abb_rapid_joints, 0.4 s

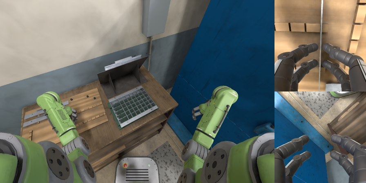R joints 35 -16 55 76 110 159 -2, 384 -410 107, 0 0 -100, 22 97 0, 40, tips 18 -28 146, 18 28 147, -18 28 147, -18 -28 147. L joints 40 -2 37 73 127 138 24, 397 474 41, 0 0 -100, -45 90 0, 7, tips 19 12 146, 18 -12 146, -18 -12 147, -18 11 147. Torso joints 794. Base. Head 0 53. Camera 97 10 773, 60 0 -80, 0 -100 1
T_ROB_R: MoveAbsJ [35.2,-15.5,55.3,76.5,110.2,159.2,-2.1], vmax, fine, tool0;
T_ROB_R: g_MoveTo 40.0;
T_ROB_R: Set_thumb [18.4,-28.1,146.4];
T_ROB_R: Set_index [18.4,27.9,146.8];
T_ROB_R: Set_middle [-18.4,27.9,146.7];
T_ROB_R: Set_ring [-18.4,-27.9,146.8];
T_ROB_L: MoveAbsJ [40.1,-2.2,36.8,73.2,127.2,138.1,23.7], vmax, fine, tool0;
T_ROB_L: g_MoveTo 7.4;
T_ROB_L: Set_thumb [19.0,11.7,146.2];
T_ROB_L: Set_index [18.4,-11.7,146.2];
T_ROB_L: Set_middle [-18.4,-11.6,146.6];
T_ROB_L: Set_ring [-18.4,11.5,146.7];
Set_torso [793.6];
Set_base [0.0,0.0,0.0];
Set_head [0.0,53.5];

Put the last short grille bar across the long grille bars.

T_ROB_R: g_MoveTo 40.1;
T_ROB_R: Set_thumb [18.4,-28.3,146.4];
T_ROB_R: Set_index [18.4,28.2,146.8];
T_ROB_R: Set_middle [-18.4,28.2,146.8];
T_ROB_R: Set_ring [-18.4,-28.3,146.8];
T_ROB_L: MoveAbsJ [40.2,-2.3,36.7,73.4,127.4,137.8,23.9], vmax, fine, tool0;
T_ROB_L: g_MoveTo 0.2;
T_ROB_L: Set_thumb [18.0,7.7,146.2];
T_ROB_L: Set_index [18.4,-7.7,146.2];
T_ROB_L: Set_middle [-18.4,-6.6,146.6];
T_ROB_L: Set_ring [-18.4,6.5,146.7];
